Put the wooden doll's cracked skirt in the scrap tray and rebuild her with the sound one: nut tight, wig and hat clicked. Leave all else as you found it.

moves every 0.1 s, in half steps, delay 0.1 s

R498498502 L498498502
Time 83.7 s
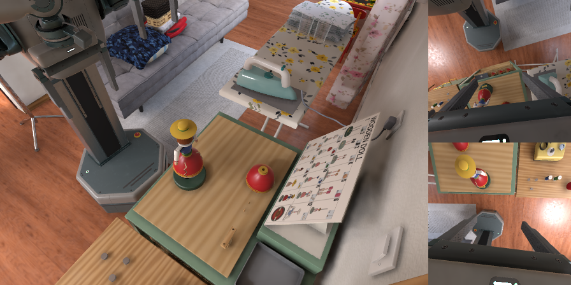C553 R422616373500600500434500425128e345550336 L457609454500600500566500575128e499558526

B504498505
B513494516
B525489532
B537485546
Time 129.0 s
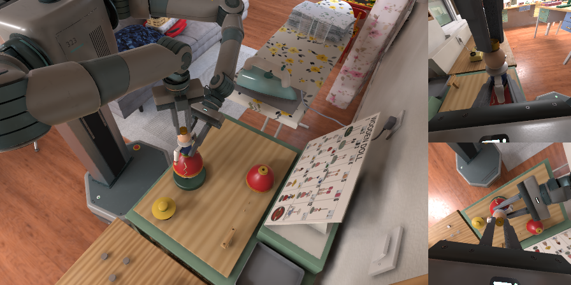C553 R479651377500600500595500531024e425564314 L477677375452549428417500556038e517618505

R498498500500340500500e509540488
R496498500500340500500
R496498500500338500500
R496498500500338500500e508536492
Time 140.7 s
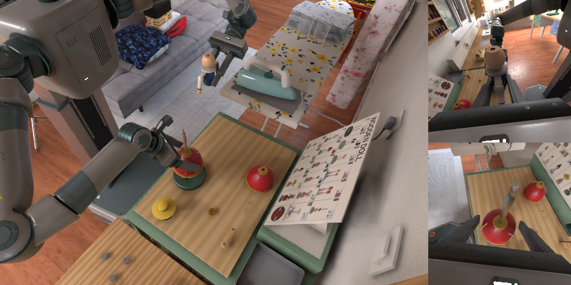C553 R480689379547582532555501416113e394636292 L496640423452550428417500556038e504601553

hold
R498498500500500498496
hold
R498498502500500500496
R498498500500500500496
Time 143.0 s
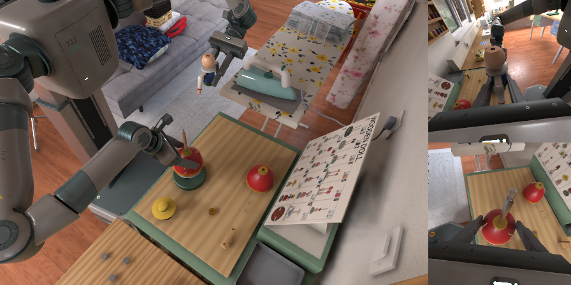C553 R481687379547582532555500417096e395636292 L496640423452550428417500556038e504601553

R498398500
R498372500
R498354502
R498346502e526406491
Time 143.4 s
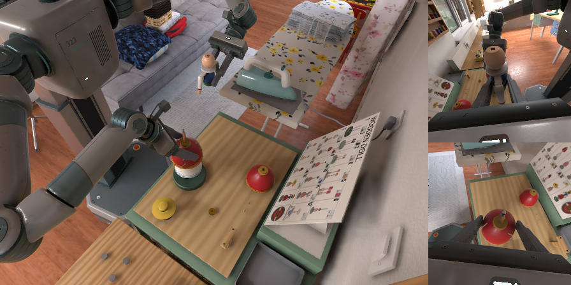C553 R481672378548582531555500416096e397628291 L496640423452550428417500556038e504601553

R498344502
R498344498
R507356488500506500500
R517376473500516500500
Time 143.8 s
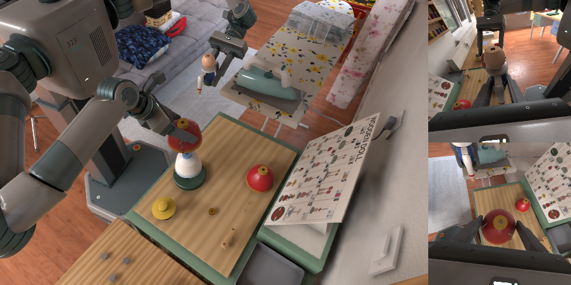C553 R481650378547582531555500416096e401614290 L496640423452550428417500556038e504602553

R532412452500528500500
R545444436500538498500
R554472421500546498500
R560488413500550498500e506488504
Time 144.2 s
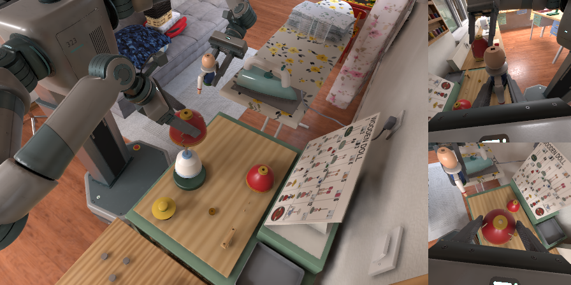C553 R486634371551582524542500409096e402604290 L496640423452550428417500556038e504602553

R562496409500552498500e508492504
R562504407498552500500e514496505
R567518399498552500500e514504505
R573534390498550500500
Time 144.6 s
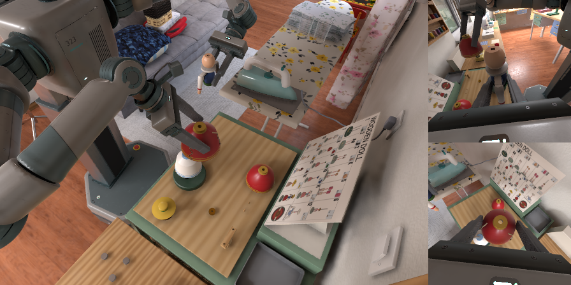C553 R495633359556582511519501402096e403602291 L496640423452550428417500556038e504601553

R579550384500546498500
R579562384500540498500
R577574386500534498500
R575580388498530498500
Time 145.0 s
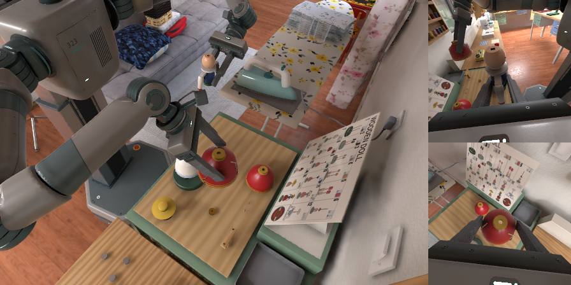C553 R509641339556583496491501400096e405605292 L496640423452550428417500556038e504602553

R575584388498528498500
R575584388498528498500
R575584388498528498500
R573584390498530498500
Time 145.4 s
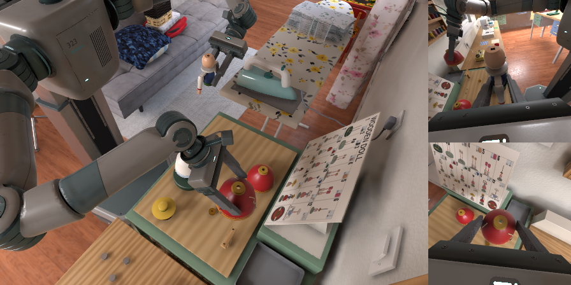C553 R521654321555583487475501403096e408612293 L496640423452550428417500556038e504602553

R575582390498530498500
R575582390498528498500
R575582390498528498500
R573586392498528498500
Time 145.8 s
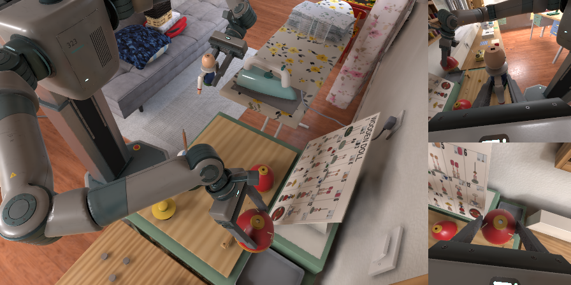C553 R534668304552583478460501408096e415618297 L496640423452550428417500556038e504602553

R565596401498526498500
R558608411498522498500
R541624434498516498500
R526636457498510498500
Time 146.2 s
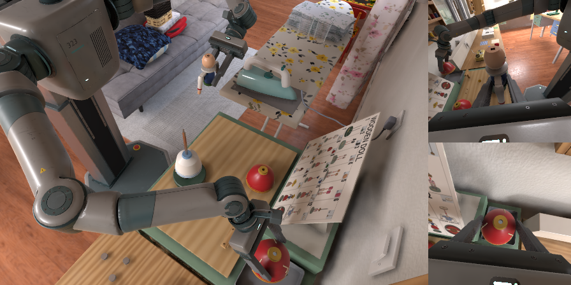C553 R544683289548583471448500415096e425624304 L496640423452550428417500556038e504602553

R511636479
R504624492
R500598500
R498570502
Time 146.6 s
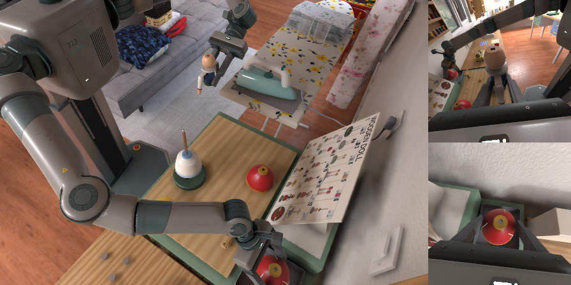C553 R547704284548582469445500416096e430633311 L496640423452550428417500556038e504602553

R498546502500500500500
R498528502
R496516502
hold
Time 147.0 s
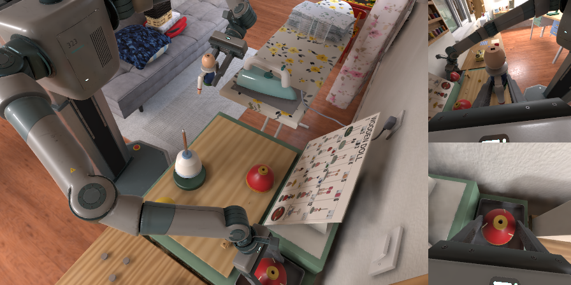C553 R547712284548582469445500416096e432638314 L496640423452550428417500556038e504602553

hold
hold
R498498500500500500518
hold
